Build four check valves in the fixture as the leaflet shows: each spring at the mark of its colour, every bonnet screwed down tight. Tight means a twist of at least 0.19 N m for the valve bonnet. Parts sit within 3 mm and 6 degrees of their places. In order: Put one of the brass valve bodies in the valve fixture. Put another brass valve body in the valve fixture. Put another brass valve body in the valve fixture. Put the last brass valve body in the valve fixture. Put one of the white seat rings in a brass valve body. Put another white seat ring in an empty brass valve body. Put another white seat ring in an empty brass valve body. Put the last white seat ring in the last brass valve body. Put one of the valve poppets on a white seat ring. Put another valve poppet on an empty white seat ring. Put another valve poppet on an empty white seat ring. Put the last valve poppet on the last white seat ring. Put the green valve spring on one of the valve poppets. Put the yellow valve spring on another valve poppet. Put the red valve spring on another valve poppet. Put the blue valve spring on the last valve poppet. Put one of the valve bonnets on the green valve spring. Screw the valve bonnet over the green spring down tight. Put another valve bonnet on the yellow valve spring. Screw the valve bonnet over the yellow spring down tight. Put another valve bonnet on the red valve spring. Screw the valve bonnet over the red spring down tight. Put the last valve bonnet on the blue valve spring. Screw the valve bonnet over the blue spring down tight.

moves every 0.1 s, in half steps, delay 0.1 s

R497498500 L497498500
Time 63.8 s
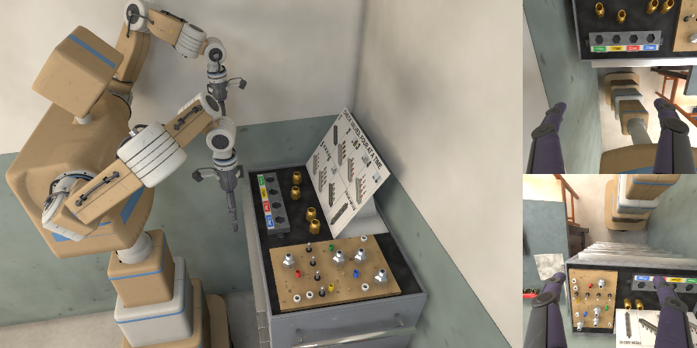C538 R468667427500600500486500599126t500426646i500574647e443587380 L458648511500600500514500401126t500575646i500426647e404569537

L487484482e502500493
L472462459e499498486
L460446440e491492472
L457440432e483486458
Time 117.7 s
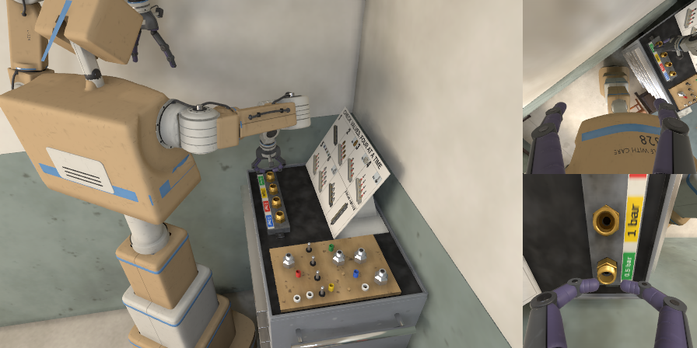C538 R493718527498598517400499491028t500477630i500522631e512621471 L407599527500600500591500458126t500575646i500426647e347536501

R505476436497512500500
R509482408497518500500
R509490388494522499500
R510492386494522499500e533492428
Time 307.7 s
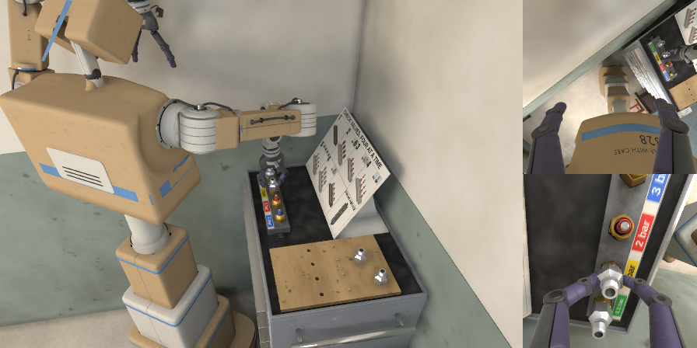C538 R496718508500600501402500479029t500477645i500523646e516623465 L407599526500600500591500458126t500575646i500426647e347536501

R495496496498614501500i500462481
R496496498500616500500e497506502
R496496498500616500500e498496507
R496496498500616500500
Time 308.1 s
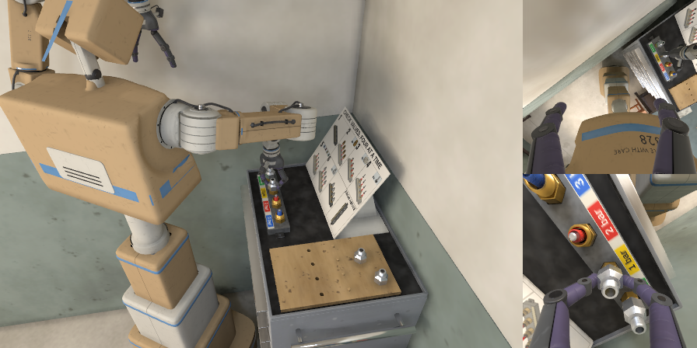C538 R497718508500600500417500556029t500477645i500523646e516626464 L407599527500600500591500458126t500575646i500426647e347537501

R496496498500616500500e498498504
R496498498500616500500e498498504
R496496498500614500500
R496496498500616500500e498500504
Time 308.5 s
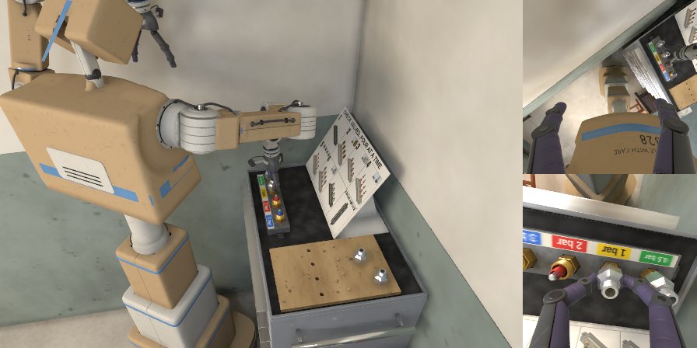C538 R496718508500600500485500599029t500477645i500523646e516625465 L407599526500600500591500458126t500575646i500426647e347537501

R496496498500614500500
R496496498500614500500
R496496498500608500500t500521492i500470487
R496496498500570500500t500507498i500489497e498504501
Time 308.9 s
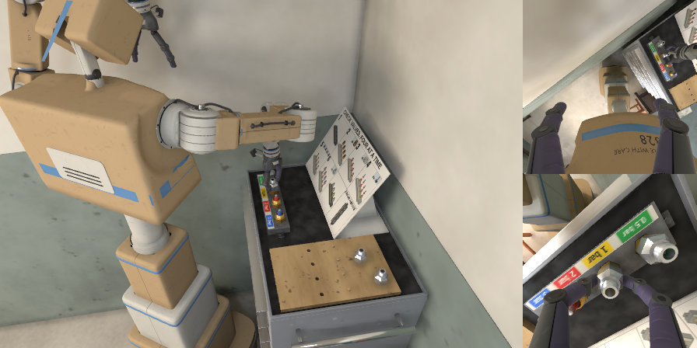C538 R496718508500600500562500579029t500477645i500523646e516626464 L407599526500600500591500458126t500575646i500426647e347537501

R496494498t500499500i500501500
Rt500497500i500503500
Rt500495500i500504500
Rt500492500i500507500
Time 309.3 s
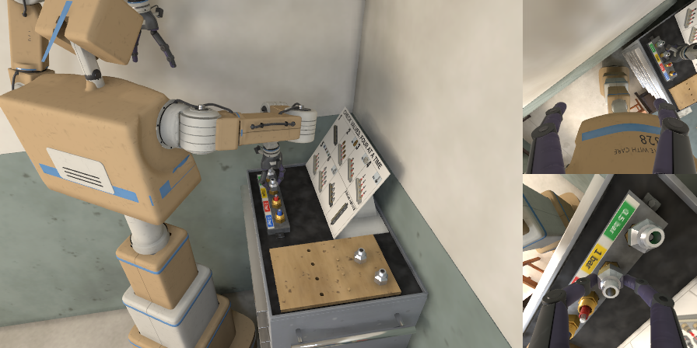C538 R496718508500600500577500564035t500475646i500527646e516627464 L407599526500600500591500458126t500575646i500426647e347537501

hold
Ri500504500
R497498500500490500500
R497498500500450500500
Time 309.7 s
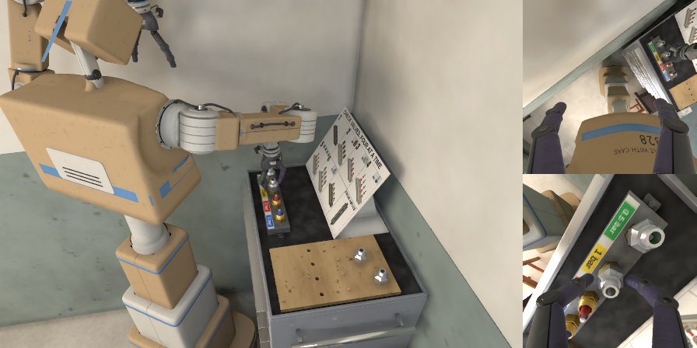C538 R496717508500600500576500565048t500468646i500532646e516627464 L407599526500600500591500458126t500575646i500426647e347537501

R497496500500410500500
R496496498502392499500
R497496500502388499500
R499496498500384500500e500480510
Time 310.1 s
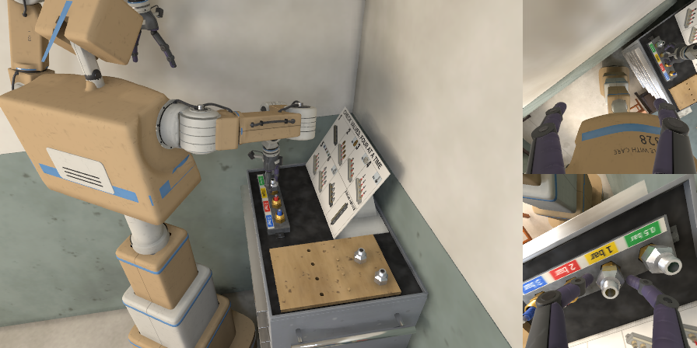C538 R496718508500600500524500597048t500468646i500532646e516625464 L407599527500600500591500458126t500575646i500426647e347537501

R497496500500386500500
R496498498500386500500
R496498498500384500500
R496496498500386500500e497480512
